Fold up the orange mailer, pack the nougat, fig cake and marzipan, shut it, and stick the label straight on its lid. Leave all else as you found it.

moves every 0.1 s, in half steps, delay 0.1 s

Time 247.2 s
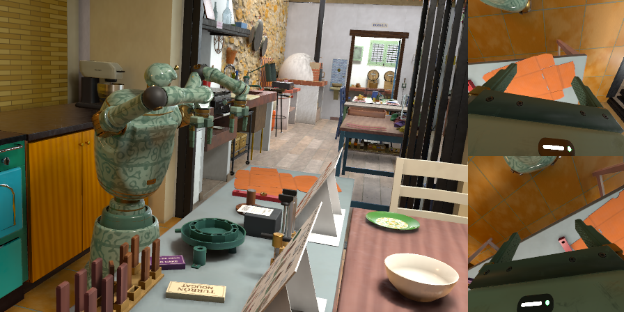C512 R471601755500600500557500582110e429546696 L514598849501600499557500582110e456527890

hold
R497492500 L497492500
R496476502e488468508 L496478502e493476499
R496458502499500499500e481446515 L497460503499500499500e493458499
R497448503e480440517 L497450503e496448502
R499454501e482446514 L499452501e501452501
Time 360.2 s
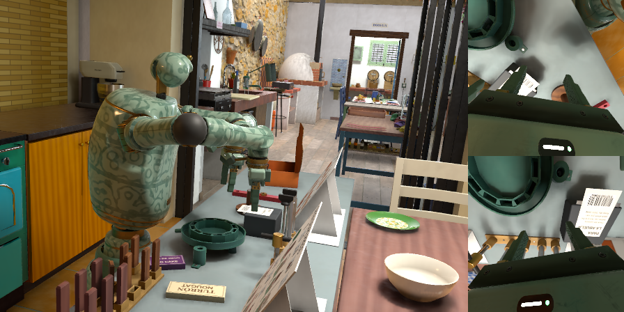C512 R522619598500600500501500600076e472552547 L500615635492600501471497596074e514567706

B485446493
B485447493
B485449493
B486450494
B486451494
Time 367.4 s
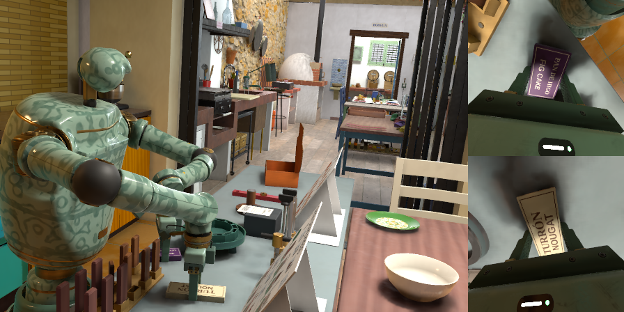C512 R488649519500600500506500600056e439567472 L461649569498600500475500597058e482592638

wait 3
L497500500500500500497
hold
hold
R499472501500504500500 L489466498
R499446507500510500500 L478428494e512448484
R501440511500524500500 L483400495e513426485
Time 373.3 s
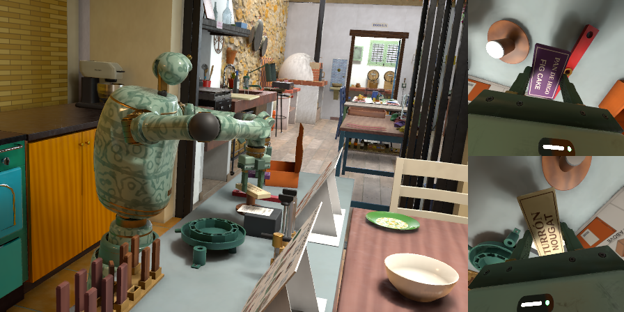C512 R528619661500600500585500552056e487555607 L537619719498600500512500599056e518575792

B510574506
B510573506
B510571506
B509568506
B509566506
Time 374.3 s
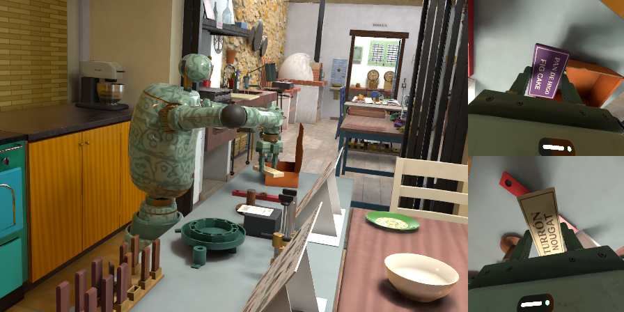C512 R547619738500600500583500556056e507555678 L554619796498600500507500600056e530575864

B506544504
B505539503
B505534503
B504529503
B503525502
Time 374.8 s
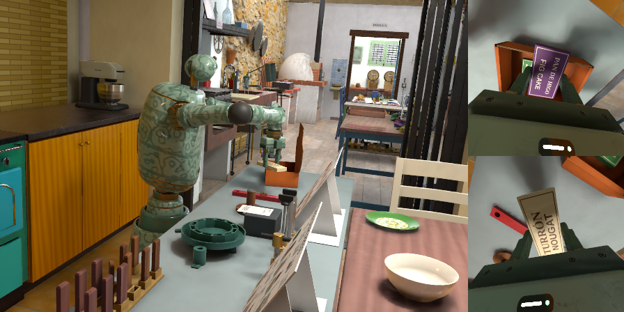C512 R552619758500600500582500557056e513555698 L557619816498600500506500600056e534575884

B503520501
B502514501
B501508501
hold
hold
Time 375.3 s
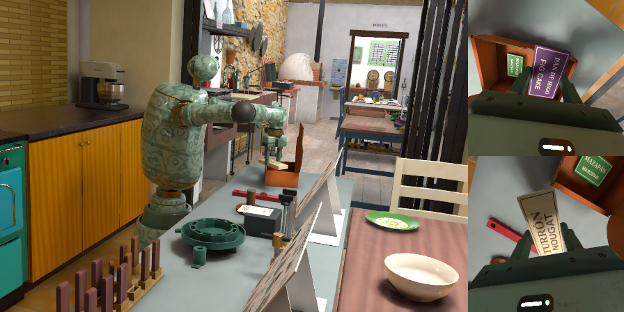C512 R554619766500600500582500557056e514555705 L559619824498600500506500600056e535575891

hold
hold
hold
R504498501500512500500 L534508496
R509500502500524500500 L565518491
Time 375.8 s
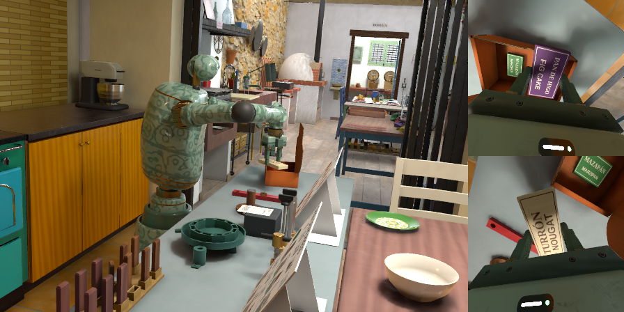C512 R554619766500600500584500554056e515556705 L561620824499600500506500600056e535576890

R513502504500530500500 L562532491
R512502505500530500500 L542542495
R512500505499530499500 L521558498
R512500505500530497500 L507574498
R512502505501530499500 L499586499e485564492
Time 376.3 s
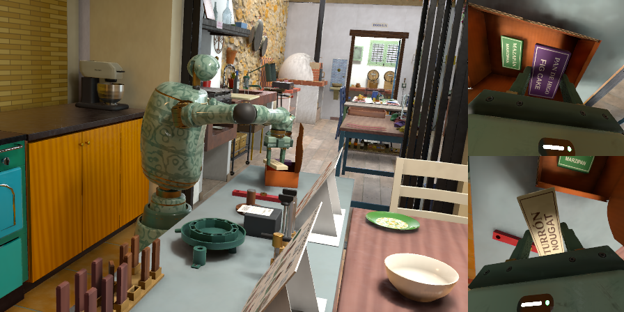C512 R557620767500600500596500529056e516557707 L572634822498600500506500600056e535585884

R510502504500530500500 L497586500e485562492
R510500504500530500500 L497564500
R511500502499530499500 L497534500
R510500504499530499500 L499510499
R510502504500528500500 L497502500500500500514
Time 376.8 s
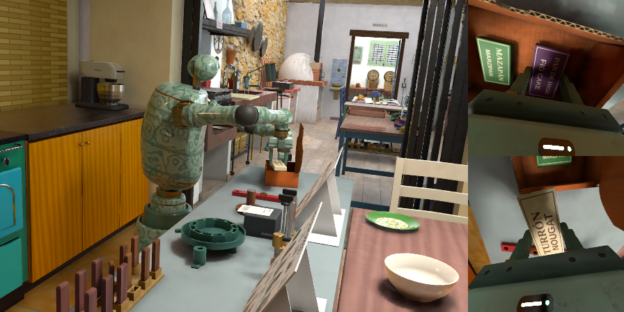C512 R561621768500600500600500502056e518559710 L572648822498600500506500600056e532594883

R507500504501518499500 L497500500
hold
hold
hold
hold
L500456500
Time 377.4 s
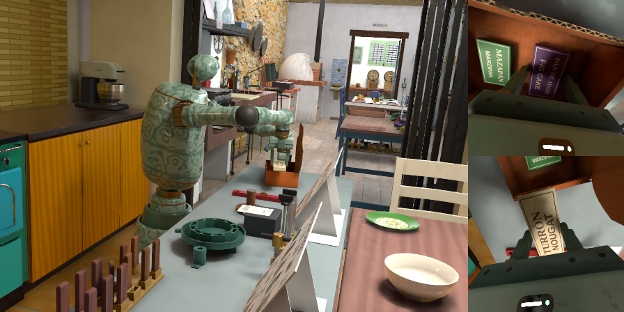C512 R562621769500600500600500494056e518559710 L571648822498600500506500600070e532594883

L500412500
L499394504
R499498507 L498406511500502500500
R505502542 L500422533500516500500
R511504583 L498438552500532500500
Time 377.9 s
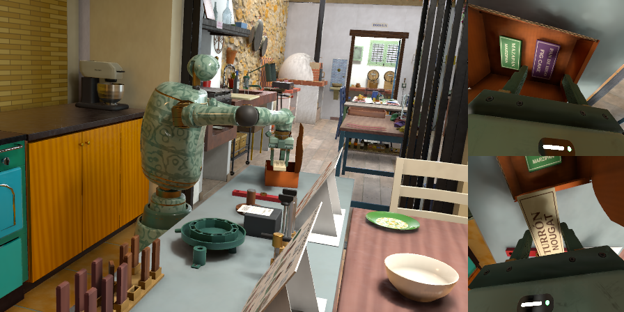C512 R562621772500600500600500494056e520560713 L571625825499600500510500599070e535580887

R513504607 L496450575500542500500
R515502608500498500500 L495456585500546500500e482492565
R515504605 L497456584500548500500
R513504604 L501456579500548500497
R513506598 L504454564500548500500
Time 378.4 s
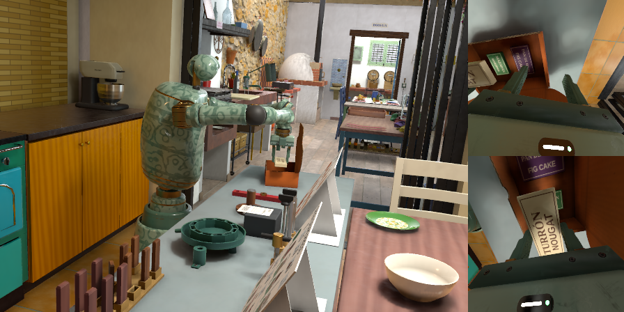C512 R566623802499600500600501495056e529561737 L571612847500600500553500585067e530576903

R513510587 L506454544501548501497
R508528559500498497500 L510452528501548501500
R504550531 L512450522500548500497e499468507
R502576510 L514448521500548500500e499458504
R501590501 L514448521500546500497e499452501
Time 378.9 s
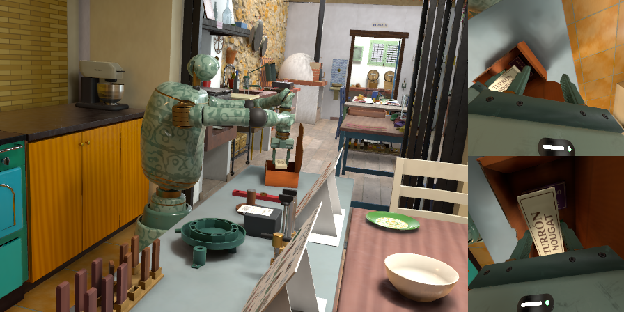C512 R568634813500600500600500496056e531568751 L574600854500600500582500557061e529569907

R501570499 L516450518500546500500e499452499
R500540500500500500500 L522456515500548500497e502456491
R500514500 L537460504500548500500e511466473
R499502499500500500513 L552462493500548500497e518472451
L567468483501548499500e526478427
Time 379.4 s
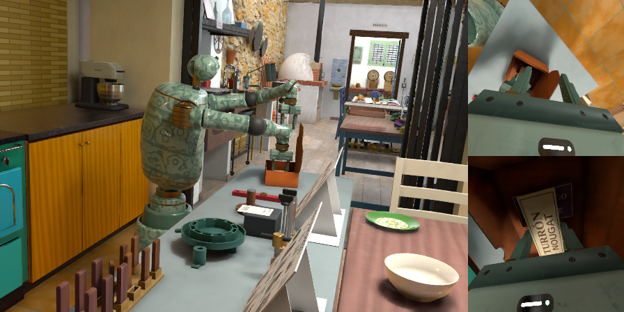C512 R568644813500600500600500496068e530575753 L582589857499600499599501517052e531559901

L571474478501544499497e526480412
L547488484501528499500e516488438
L518496492501512499497
L501498499500502497500
hold
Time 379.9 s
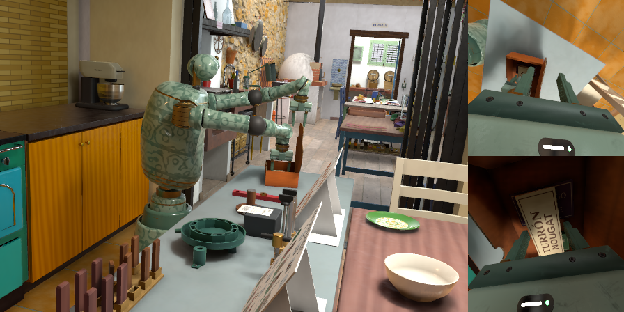C512 R568644813500600500600500496069e530574753 L592586853500600500600500495046e534556889

L500500500
hold
hold
L497498500500500500497
hold
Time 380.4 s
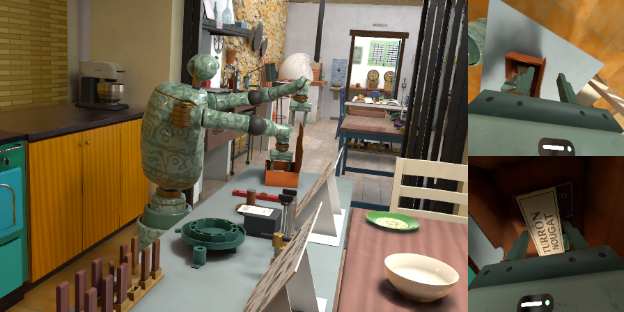C512 R568644813500600500600500496069e530574753 L593586853500600500600500495043e534556889

R500492500
R500454500
R499414499500500500471
R498396485
R496400466
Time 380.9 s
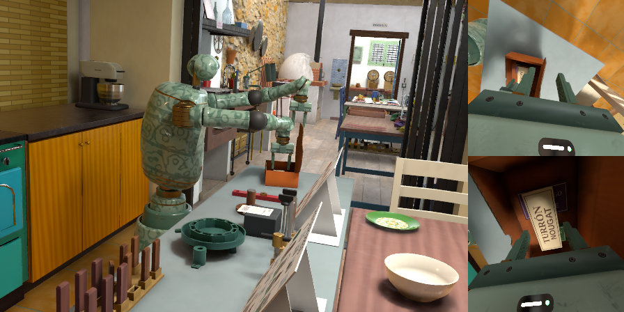C512 R568630812500600500600500496040e530565750 L592586853500600500600500495043e534556889

R495410444
R495420428e488456430
R495424420500502500500
R495424420
R495424420
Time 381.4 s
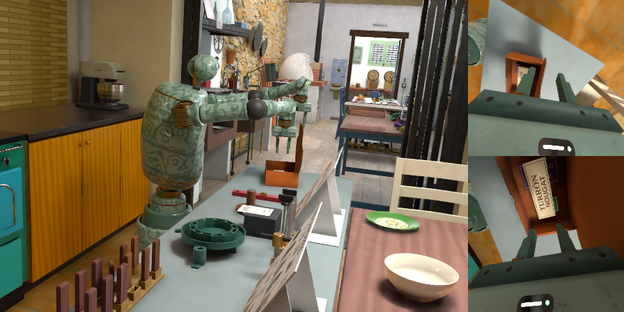C512 R567608794501600500600499495040e527553733 L593586853500600500600500495043e534556889

R493426421
R502434426
R515444436 L500500494
R540460450501502501500 L500500462
R565474464504500501500 L497498427
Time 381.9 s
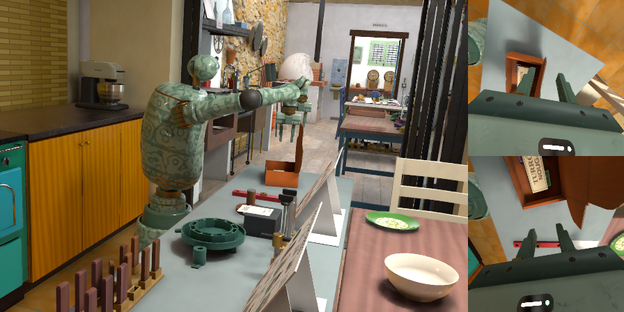C512 R571592776500600501600500494040e521543723 L592586851500600500600500495043e535556887

R581488471 L497498405
R582498475503500500500 L498498404
R559520486 L497500405500502500500
R529538494 L496498412
R510532498500500497500 L496498442
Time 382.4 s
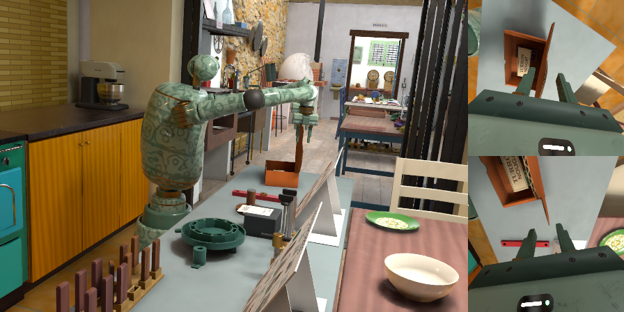C512 R588596771499600503600501495040e525546733 L592586824499600500600501494043e536553865

hold
hold
hold
hold
hold
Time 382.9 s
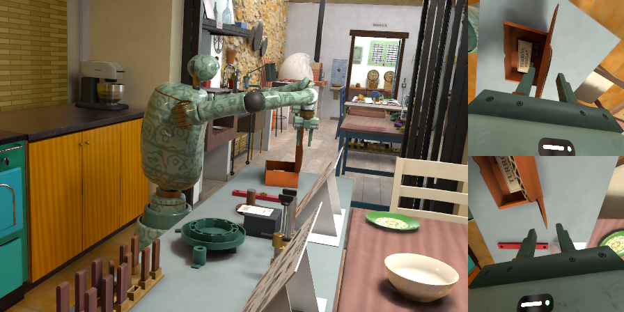C512 R588596771500600504600500495040e525547732 L592586823500600500600500494043e535553863

R497532500500500500484 L496500499500500500481
R494560500 L494500497
R496550499500502500500 L496500496
R497516500500502500476 L497498497500502500476
L494498500
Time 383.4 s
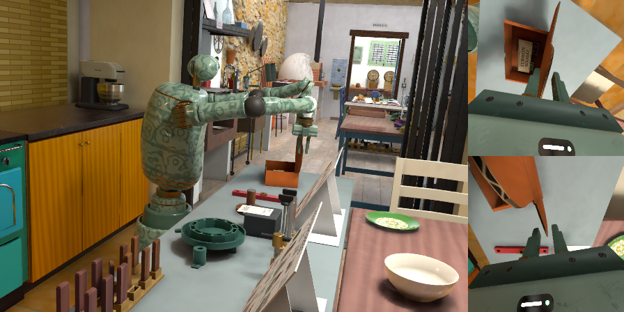C512 R587605771500600503600500494002e526552730 L591586823500600500600500494002e535553863

R494498503 L493498502500500497500
R496498502 L492500500499498483500
L489500501499498469500
L487500502497500462500
L487500502497500462500
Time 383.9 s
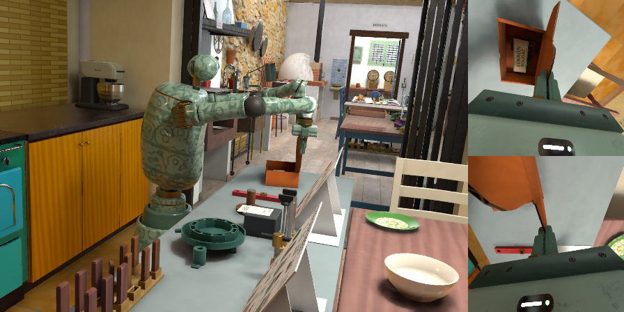C512 R587605771501600503600500494002e526552730 L589586823518598499598482494002e536557877

L487502499497500462500
L487502499497500462500
L490504499498500460500
L490504499498502460500
L490506499497502462500
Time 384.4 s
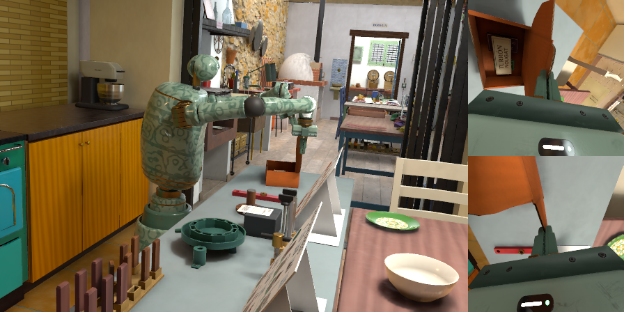C512 R587605771501600503600499494002e526552729 L586587823554584497584446495002e535563890

L490506499498500463500
L490506499498500463500
L490508499498500460500e494538519
L492508500498500460500
L493508499498502463500
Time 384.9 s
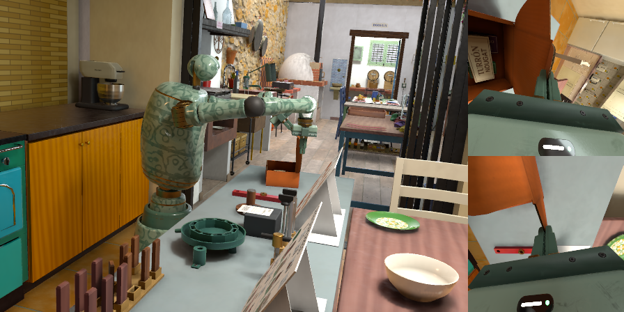C512 R587605771501600503600499494002e526552729 L584589824580560496560420497002e533571896

L493510499498502463500
L493508499500500465500
L494506497499500477500
L497502497501502493528
L500500497500502503500
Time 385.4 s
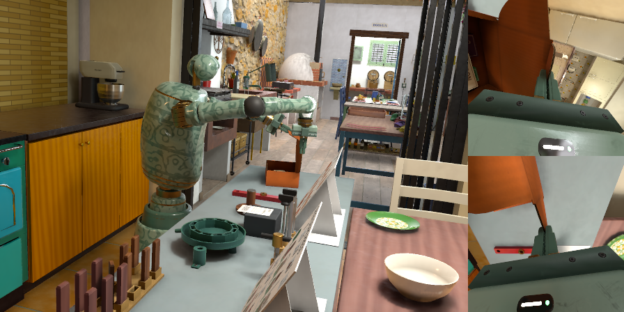C512 R587605771501600503600499494002e526552730 L583591824591542495542409498004e532578898

L500498500500500508500
hold
L500500500
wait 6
R499496499
hold
hold
L505496542503500524506
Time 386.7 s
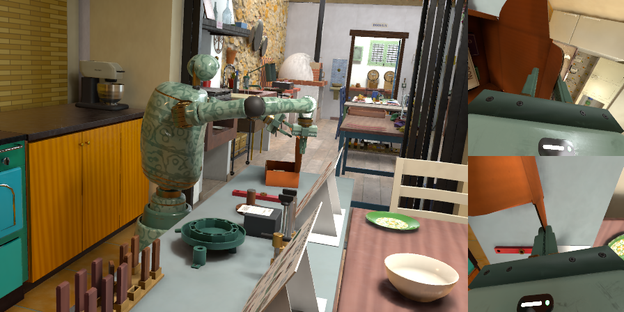C512 R587605771501600503600500494002e526552730 L583590823589545495545411498030e532577897

L508490580504500549500
R499496501 L509486597504500558500
L508486589503500557504
L510492566501500558500
L513500545501500558500
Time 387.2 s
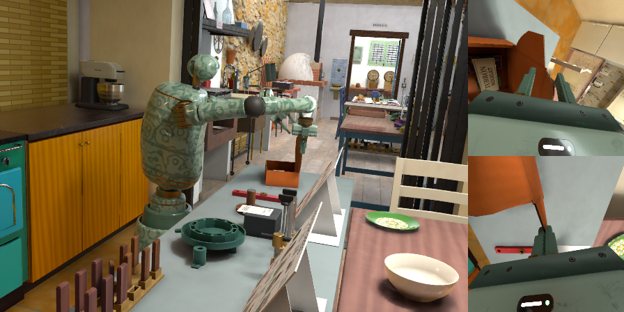C512 R587605771500600503600500494002e526552730 L586588843563578496578437495040e528567909

L517504529501500558500
L518506525500500559500
L517506523500500559500
L515510522501500555500
L512528516500500538500
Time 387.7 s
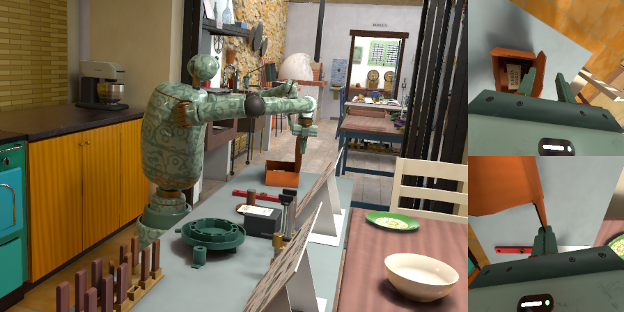C512 R587605771500600503600500494002e526552730 L591590850513599496599487494040e533558896

L508544510499500518500
L502534507
L500512503
R497496500 L499500501501498499500
hold
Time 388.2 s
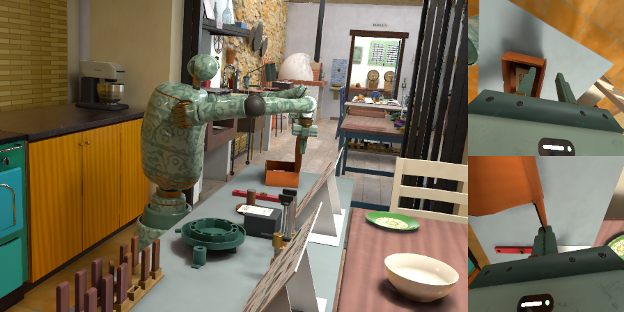C512 R587605771500600503600500494002e526552730 L592597852500600496600500494040e534561893

L499498499500500500500
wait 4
L497498500
hold
hold
hold
L496530502501500499484
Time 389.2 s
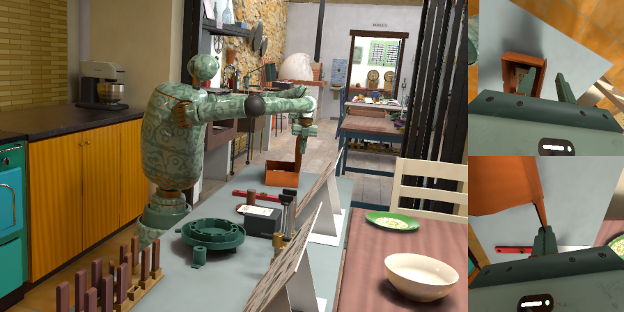C512 R587605771500600503600500494002e526552730 L592597852500600496600500494040e534561893

L494558503500500497500
L496548504
L497516503499500499476
L497498500500500500500
R496496499501502499500 L497498500501498501500
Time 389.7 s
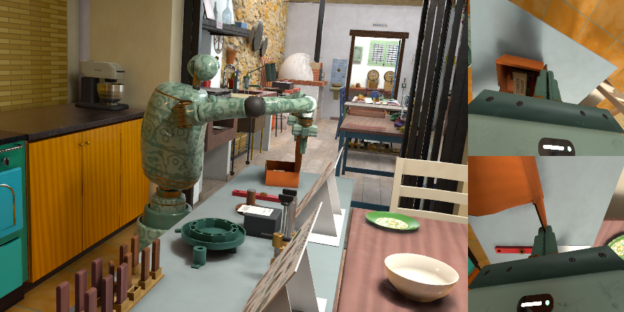C512 R587605771500600503600500494002e526552730 L592605852501600496600499494002e534566895

R487498502500514497500 L490500499500484500500
R478498504501528496500 L480500501500470497500
R472498507501536493500 L473500500500464494500
R472500507501538493500 L473500497500464494500
R473500508503538494500 L473502494500462494500
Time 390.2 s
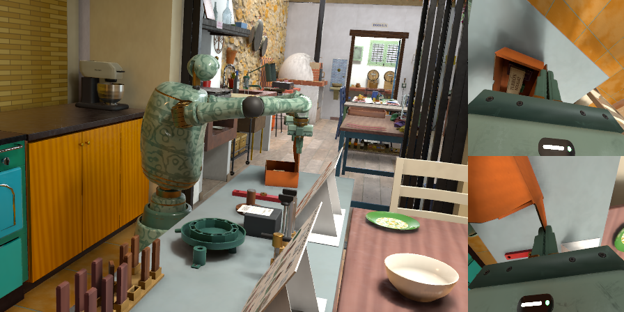C512 R582605772505600503595496470002e524552723 L587605852505600496598496518002e531565901

R475500510503536494500 L473502494497462494500
R475500512503536494500 L473502491497462494500
R475502512504538493500e496512483 L474504490497462494500
R475502515504538493500e497512486 L475504488497464494500
R477502517505536494500e498512490 L475504488497464494500
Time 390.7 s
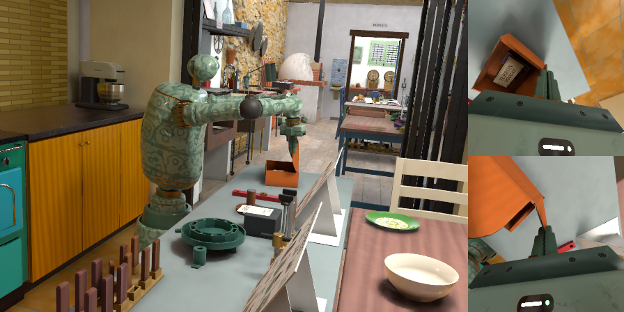C512 R576606774513599502579491439002e522554718 L581606850512599496586491551002e528564908

R480502519505536494500 L477504487496464496500
R480504519505536494500 L477504484496464496500
R481504521505534494500 L478504483496464496500
R481504521505534494500 L479506481494466495500
R483504522505534494500 L481506480494466495500
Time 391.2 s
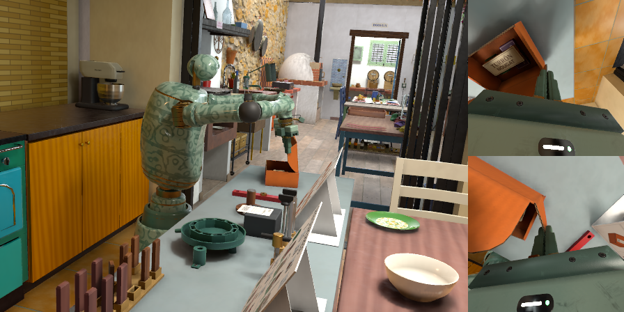C512 R571608779520598501550491414002e521556716 L575608847520598497560490579002e527562910

R485504522505534494500 L482506478494466495500
R487504523505534494500 L483506477494466495500
R487504526507532493500 L485506478494466495500
R487504526508532494500 L486506477494466495500
R489504527508532494500 L488506475494466495500
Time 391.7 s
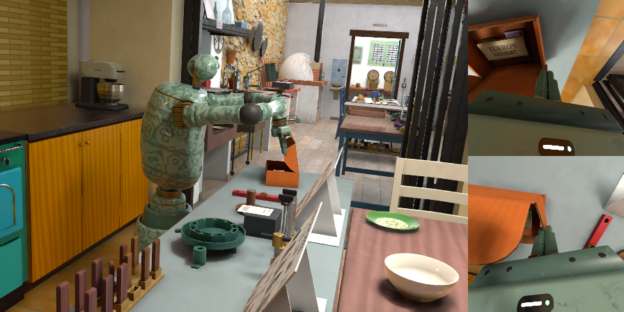C512 R568609783525597499521494402002e522559718 L572609843525597496534495594002e527560910

R491504527508530494500 L490506475494466495500
R493504529508530494500 L492506473495464493500
R493504529508530494500 L495506473497464494500
R493506529507526493500 L493506475498468493500
R485514522503512481500 L486516482499480483500
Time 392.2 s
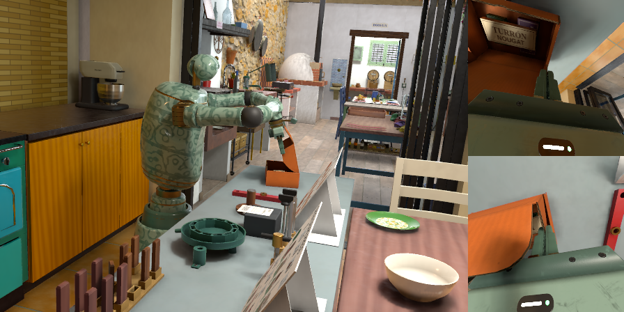C512 R567610788531595498487502401003e524562721 L570610838532595495502504600003e527558909

R477524517499500469500 L478526491506494473500
R471530511494494465500 L474532496508500467500e503522500
R472532513494492465500e501496501 L477532495508500467500
R475534512494492465500e503482508 L480534495508500467500
R478532512494492468500e507478520 L484532494509500470500
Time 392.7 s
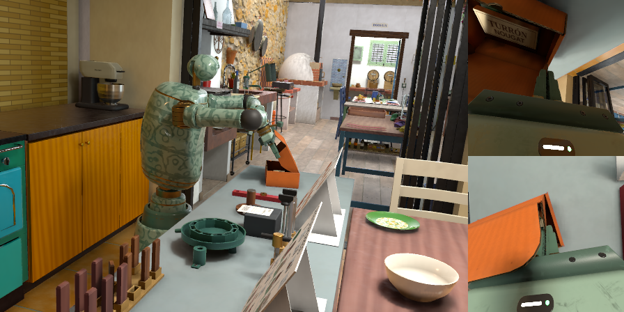C512 R562618789558581496485506401004e524563719 L564618838559580494500508600003e526565913

R483520509495492479500e507484520 L490520493508500483500
R491510510e506492514
hold
L504502496509498502500
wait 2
L504500493514504502519
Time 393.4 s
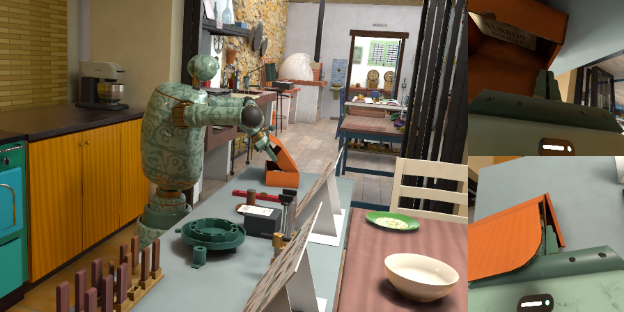C512 R560620789566575496486507401004e524561721 L563620838566575493501508600003e526568913

L502496491520510502500
L487486494522512506500
R495502509 L473478503522512512500
L480480536522516515500
L495490571523518516500
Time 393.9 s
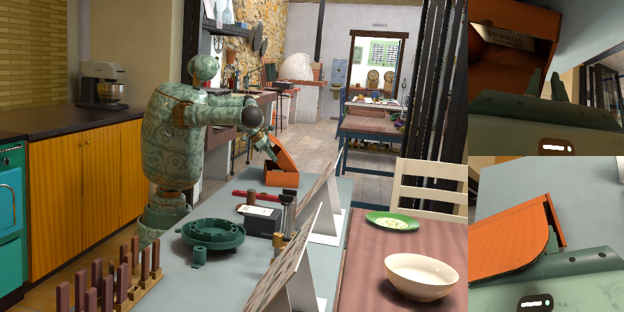C512 R560620789565576498488508401003e524561720 L559617840561579494512498599022e524564916

L502492583522518515500
L504490579520518513500
L504476558518524513500
L506460546516530515500
L507442536516538518500
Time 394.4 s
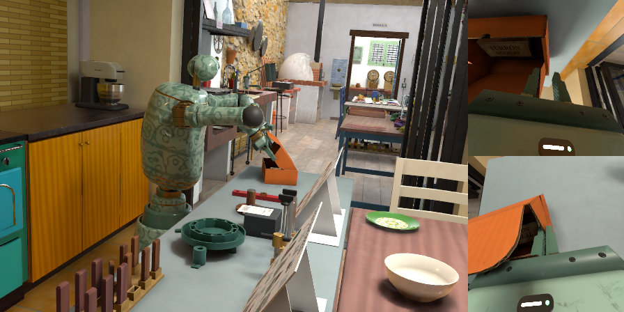C512 R559620794566576502495507400003e525561722 L559613851550586490532492594027e513562928

L505428513512544519500
L507422490508548521500
L506426484507548522540
L506450467505548521540
L506476452505548521540
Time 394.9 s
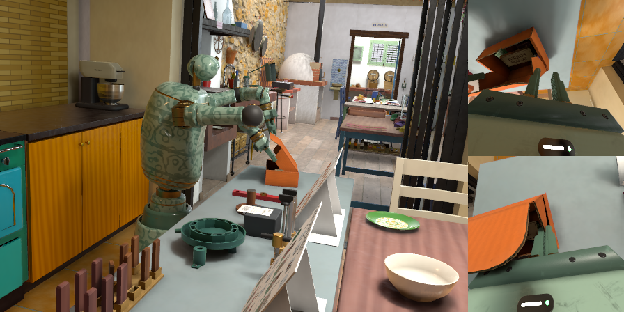C512 R560620790566575496489504401002e525560722 L561595852526594480571495570062e514555926

L506490443505546521540
L506494443504546520533
L502496442504546520500
L499498439504546520500
L495502434504546520500
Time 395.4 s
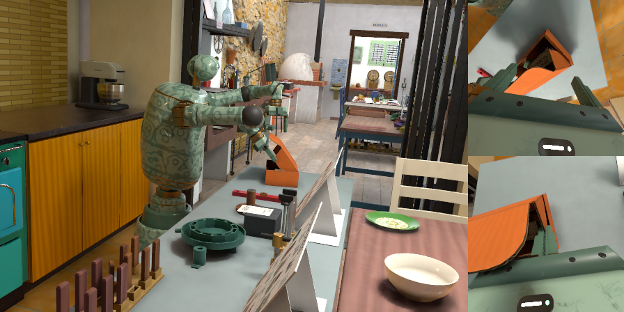C512 R560620790566575496489504401002e525560722 L562593838501598479593507537110e526553909

L494506429504546520500
L491508430504546520500
L491512435504542517500
L495528449502528510500
L500540465502512504500
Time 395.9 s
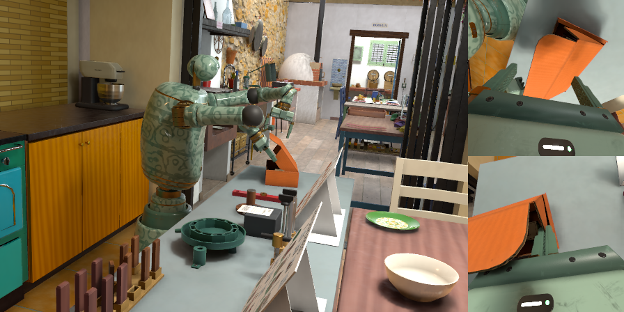C512 R560620790566575496489504401002e525560722 L561595821477596486597523499110e535555887

L502530483499504501500
hold
hold
hold
L499520513501502499491
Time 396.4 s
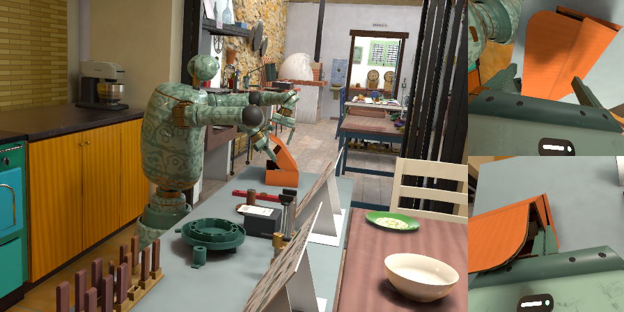C512 R560620790566575496489504401002e525560722 L561601817475596487597524495110e535557885

L500538524503504497500
L500532521500504497500
R500500500500500500520
R501496501496494502500
R500492500490490502500e499474507 L500500500
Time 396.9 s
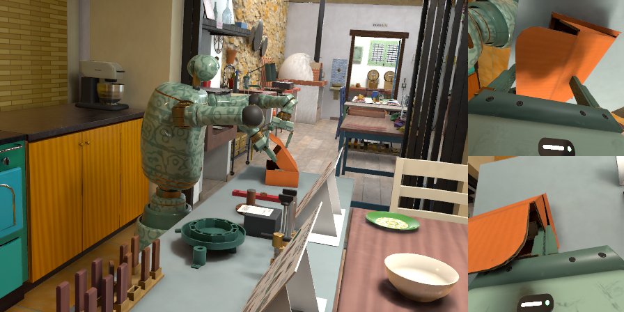C512 R560620790566575496489504401019e525560722 L561606821477597488597522493101e535561888

R484482499489488506500e495454506
R469474493491490513500
R471480457494494516500 L497500500
R485492421499498516500
R500496411502500515500
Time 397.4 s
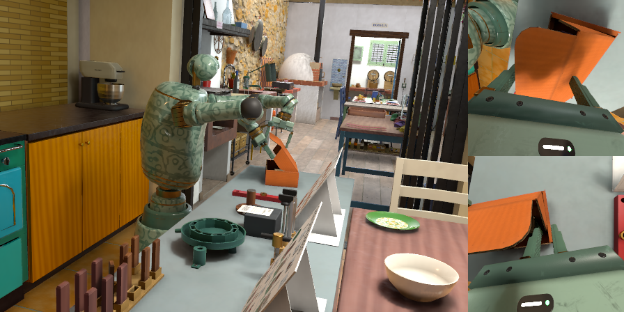C512 R555616782558581495498496400022e519553714 L561606821477597488597522493101e535561888

R512494422502500518500
R533488446503506530500
R554484468505510542500 L496502502500500500503
R573480491508508542500 L485512502500500494500
R583478510507506536500 L473524503499500489503
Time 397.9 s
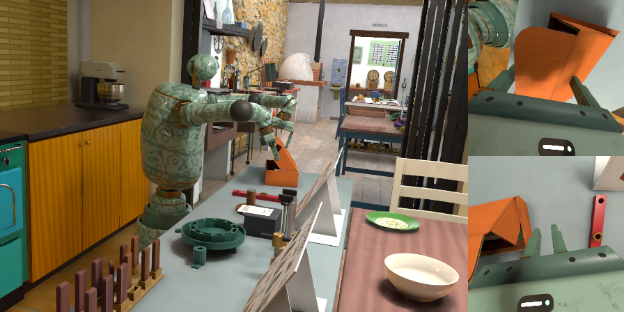C512 R564614769536593497494498400022e515554706 L561606821478597488597522493104e535561890

R586482530504504522500 L468532503498500487500
R587488544501502511540 L470536503499500489503
R579500559499500501540 L473540503499500489500
R570510572499500499540 L477538501499500489500
R558522582500500497540 L485524502498500493500
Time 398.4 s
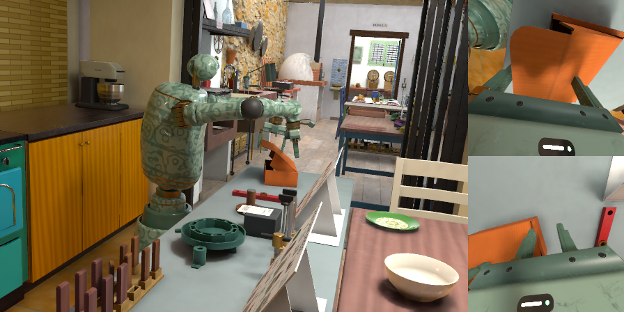C512 R586611779520598499492500400062e526555730 L554615821490599487599509493110e533567896

R549528588498500496534
R544532589
R541534586498500496500
R533542568
R523556548498500496500
